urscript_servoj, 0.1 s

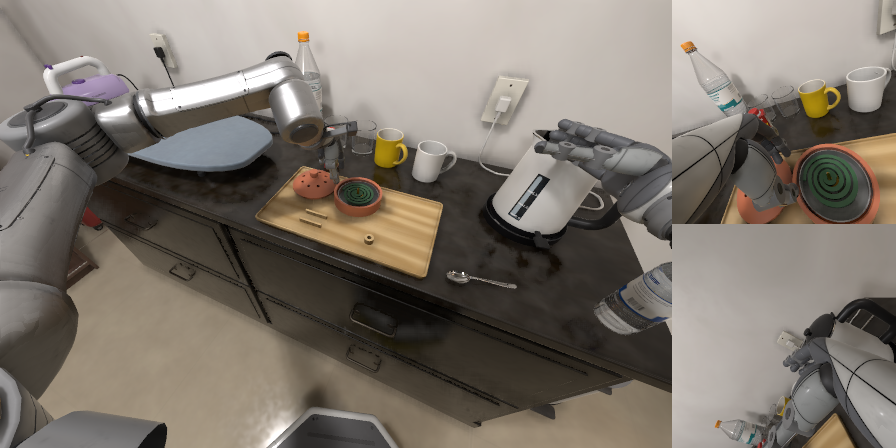R joints 12 49 29 141 -126 68 -60, 514 -276 282, 64 76 4, 75 -63 -20, 104, tips 9 -10 133, 25 112 135, 7 113 135, -11 113 131. L joints 78 51 -62 99 -121 72 -106, 667 64 88, 5 -22 -98, -100 -4 -4, 38, tips 14 -24 134, 25 -79 135, 7 -77 135, -11 -43 72. Torso joints 616. Camera 134 8 465, 68 8 -73, 11 -99 0
servoj([0.2127, 0.8547, 0.5124, 2.4606, -2.2050, 1.1875, -1.0419]) # right
rq_move(0) # right
set_thumb([0.009, -0.010, 0.133]) # right
set_index([0.025, 0.112, 0.135]) # right
set_middle([0.007, 0.113, 0.135]) # right
set_ring([-0.011, 0.113, 0.131]) # right
servoj([1.3680, 0.8834, -1.0864, 1.7337, -2.1183, 1.2485, -1.8500]) # left
rq_move(162) # left
set_thumb([0.014, -0.024, 0.134]) # left
set_index([0.025, -0.079, 0.135]) # left
set_middle([0.007, -0.077, 0.135]) # left
set_ring([-0.011, -0.043, 0.072]) # left
set_torso([0.616])

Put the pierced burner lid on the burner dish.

servoj([0.2128, 0.8541, 0.5123, 2.4608, -2.2060, 1.1885, -1.0407]) # right
servoj([1.2985, 0.9717, -1.0319, 1.7677, -2.1117, 1.1834, -1.7553]) # left
rq_move(164) # left
set_thumb([0.013, -0.024, 0.134]) # left
set_index([0.026, -0.079, 0.135]) # left
set_middle([0.007, -0.076, 0.135]) # left
set_ring([-0.011, -0.043, 0.071]) # left
